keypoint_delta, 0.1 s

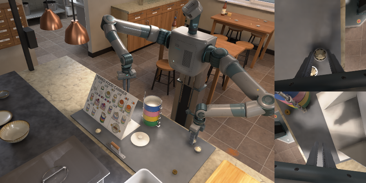R -42 923 1271, 0 100 0, -96 0 -29, 14. L 413 1069 944, 0 100 0, 64 0 77, 44. Base. Camera 1102, 3 59 81, 100 -4 0

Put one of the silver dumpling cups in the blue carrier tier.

R500500500 L498493501498499497504499504 B500500500
